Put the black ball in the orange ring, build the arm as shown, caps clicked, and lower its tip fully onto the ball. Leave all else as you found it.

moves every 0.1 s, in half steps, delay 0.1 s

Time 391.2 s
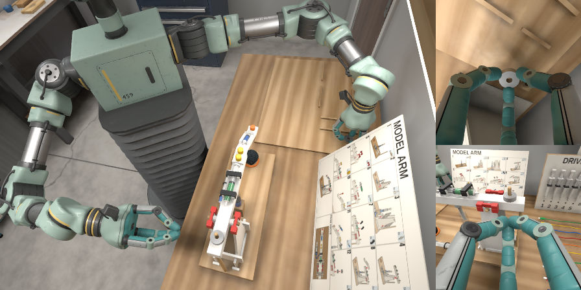C554 R461642295597522491481549415000t500492646i506504647m493504647e344654327 L588685382501600500572500570024t500521646i517490646m482490646e560616446

L422396544500512500500
L414392547500512500500
L412390534502512501500
L414390516502512501500
L419390484502512501500
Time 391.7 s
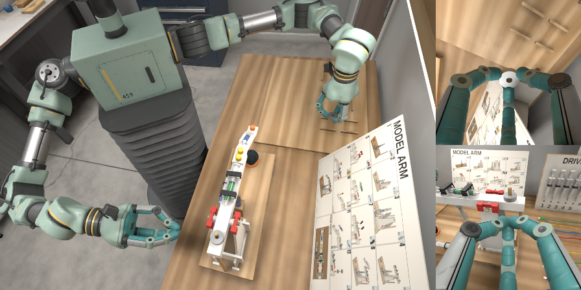C554 R461642295597522491481549415000t500492646i506504647m493504647e344654327 L570661390501600499578500563024t500521646i517490646m482490646e558616459

L423390454502512501500e504444442
L426388433502514501500
R497498501 L429388423500512500500
L429392420500512500500
L427400419499512502500
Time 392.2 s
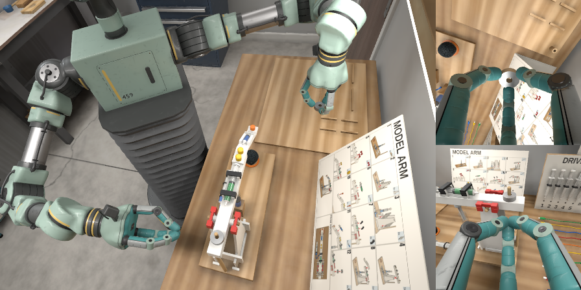C554 R461642295597522491481549415000t500492646i506504647m493504647e344654327 L556640378501600500583499556024t500521646i517490646m482490646e559605447

L425418415499512502500
L422440412499512502500
L416466403500512500500
L409484395500512500500
L403494389498512499500
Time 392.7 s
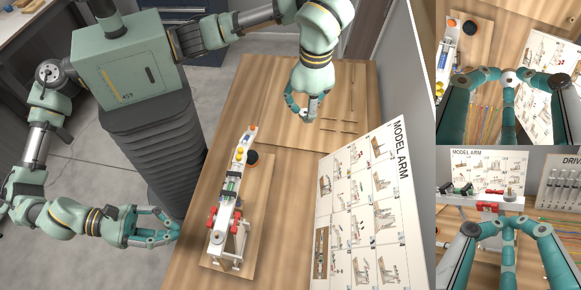C554 R461642295597522491481549415000t500492646i506504647m493504647e344654327 L540626359501600500587500549024t500521646i517490646m482490646e555591426

L402498388497512501500
L402498388497514501500
L402496388497514501500
L402496388498512499500
L402496388498512499500
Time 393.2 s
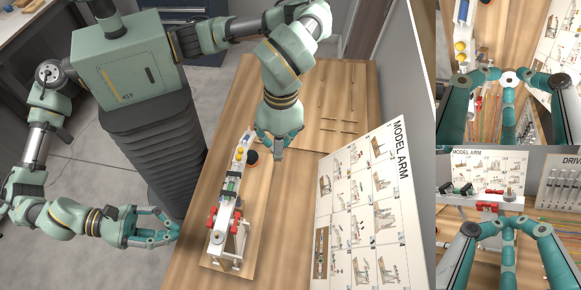C554 R461642295597522491481549415000t500492646i506504647m493504647e344654327 L517626331500600499592500539024t500521646i517490646m482490646e541586395

L402498388498512499500
L403498389497512501500
L406498393497512501500
L410498397498512499500
L414500402498512499500
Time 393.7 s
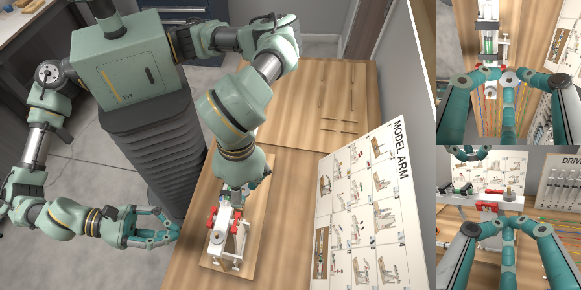C554 R461642295597522491481549415000t500492646i506504647m493504647e344654327 L499626309500600499595500531024t500521646i517490646m482490646e524585376

L422506412498510499500
L442516433
L464526460498504499500
L484528484
L497524498497502501500
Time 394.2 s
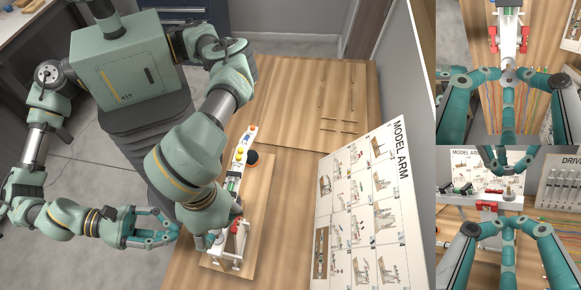C554 R461642295597522491481549415000t500492646i506504647m493504647e344654327 L485630292501600499597499526024t500521646i517490646m482490646e500587361

L502512504
hold
L500500504
hold
hold
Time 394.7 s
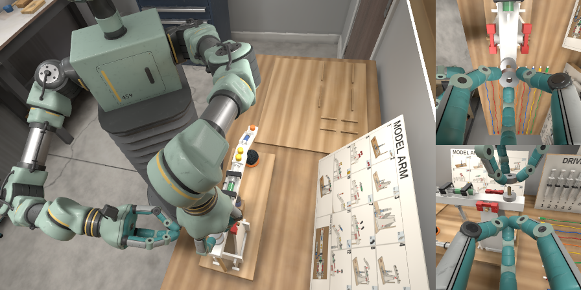C554 R461642295597522491481549415000t500492646i506504647m493504647e344654327 L485632292500600498597500525024t500521646i517490646m482490646e501588361

hold
hold
L502500508
L504500509
hold
hold
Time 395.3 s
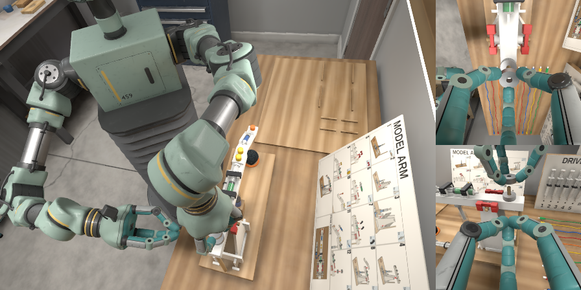C554 R461642295597522491481549415000t500492646i506504647m493504647e344654327 L485632292500600498597500525024t500521646i517490646m482490646e502588361

hold
L499502506501500498500
L499504506
L497508505500500496500
L498508503500500496500
L498506503
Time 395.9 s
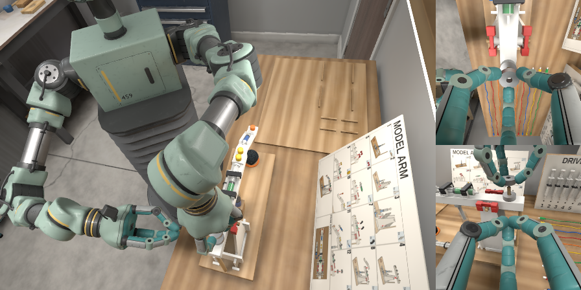C554 R461642295597522491481549415000t500492646i506504647m493504647e344654327 L485633293502600499597499525024t500521646i517490646m482490646e502589361

L500504504
L500502504
L500504504
L500504504
L500506504
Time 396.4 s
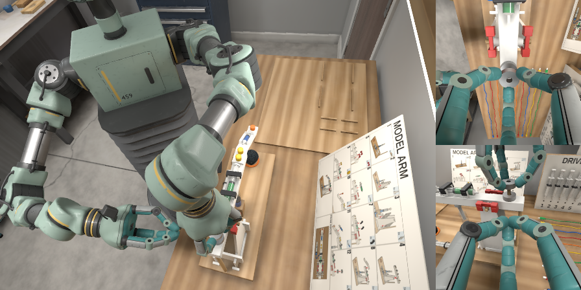C554 R461642295597522491481549415000t500492646i506504647m493504647e344654327 L485635293503600499597497525024t500521646i517490646m482490646e502590361

L501506505
L501506505
L501504505
hold
hold
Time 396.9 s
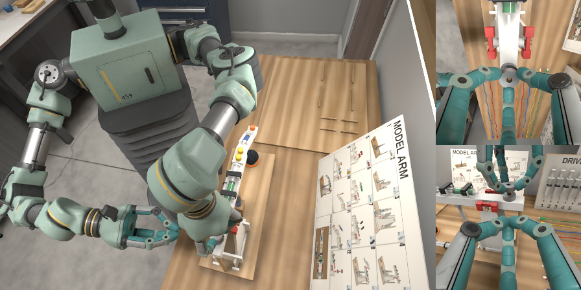C554 R461642295597522491481549415000t500492646i506504647m493504647e344654327 L485637293503600499597497525024t500521646i517490646m482490646e503590361

hold
L500502504
L501504503
L501506503
L501506503
L500508504
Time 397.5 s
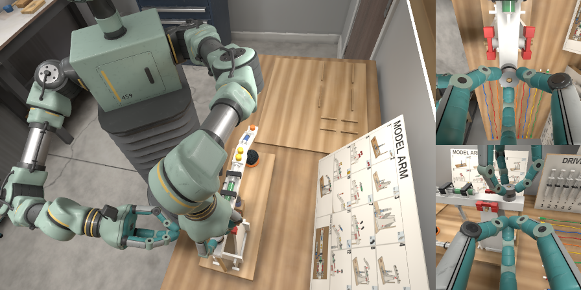C554 R461642295597522491481549415000t500492646i506504647m493504647e344654327 L485638292503600499597497525024t500521646i517490646m482490646e503591360

L500508504t500496499i495503498m506503498
L500506504t500499499i498501499m502501499
Lt500501500i501500500m499500500
Lt500502500i502499500m498499500
Lt500503500i503498500m497498500
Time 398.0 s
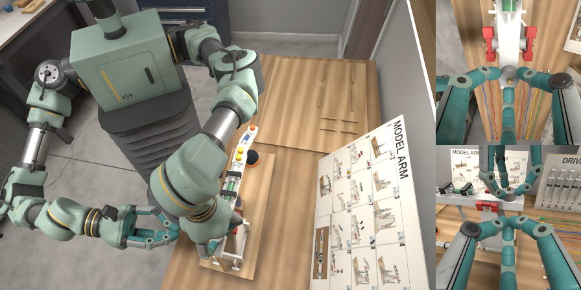C554 R461642295597522491481549415000t500492646i506504647m493504647e344654327 L485639292503600499597497525027t500522646i518490646m481490646e503592360

Lt500503500m497498500
Li503498500
Li503498500m498498500
Lt500501500
hold
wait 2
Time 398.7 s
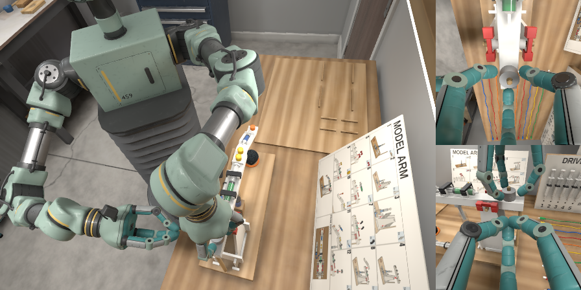C554 R461642295597522491481549415000t500492646i506504647m493504647e344654327 L485640292503600499597497525036t500526646i523487646m477487646e503592360

L500494504
L500490504
L500478504
L500466504
L502458504
L501456505
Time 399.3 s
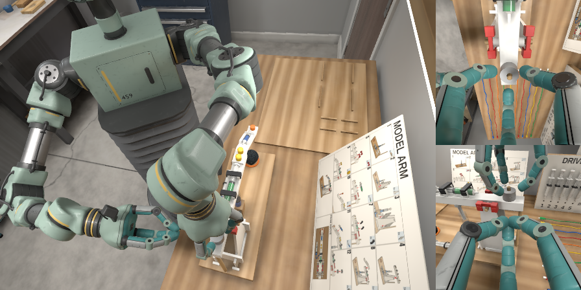C554 R461642295597522491481549415000t500492646i506504647m493504647e344654327 L485635292503600499597497525036t500526646i523487646m477487646e501589361

L500462504
L500470504
hold
hold
hold
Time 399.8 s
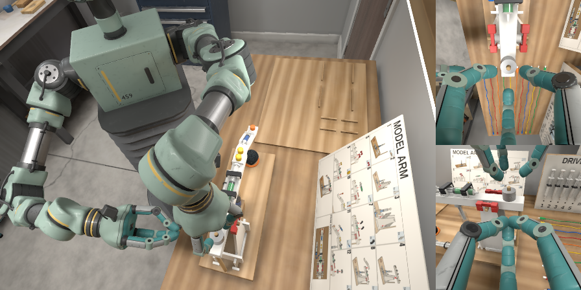C554 R461642295597522491481549415000t500492646i506504647m493504647e344654327 L485629292503600499597497525036t500526646i523487646m477487646e499586361

hold
R503506507494498506500 L496498519503506495500t500499500i498501500m502501500
R506520513487498513500 L488496535510514487500t500495498i493504497m507504497
R511542521475494527500 L481488563518528474500t500498499i498501499m503501499
R515562530463490539500 L475480590527540463500t500495498i493504497m507504497
R519576535455486548500 L475472613530548457500t500502502i503498502m497498502
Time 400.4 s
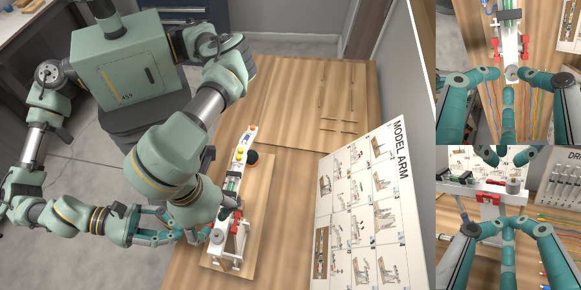C554 R463649297594533491478535409000t500492646i506504647m493504647e344651325 L483628301516598506598483511028t500523645i519489645m482489645e498581363

R521582536454482554500 L479474629530554457500
R522584537456478555500 L486482636526556460500
R523582535458476554500 L493496640523556465500
R523584535460472555500 L497522633519552472500
R523586535461470554500 L501546624515548479500
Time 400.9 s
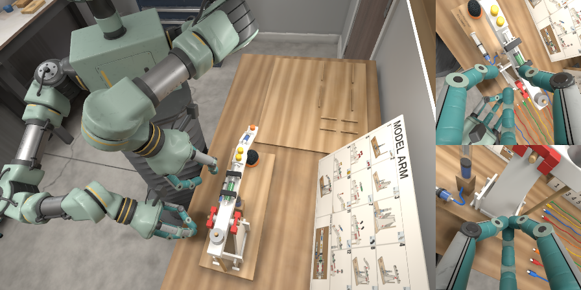C554 R466666304579561488486499401000t500492646i506504647m493504647e350643321 L480625326545588511587459471033t500525647i521488647m479488647e500569371

R523586535464466556500 L502574606512542484500e546532502
R520582533469466552500 L503594593509536489500
R517564526477472542500 L505612578509528493500
R510544518484480530500 L504622568507524497500
R504522512 L502630559505522499500
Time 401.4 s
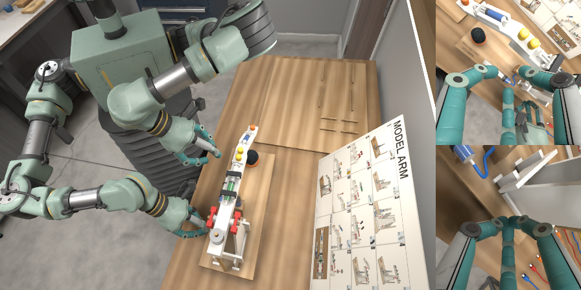C554 R470684310555582487514476404000t500492646i506504647m493504647e366634318 L481643346557582503570454445034t500525647i521488647m479487647e509575372

R500508507496496507500 L502634555503520499500
L502632552503518499500
L502626548503516499500
L500602539502514501500
L501572529502510501500
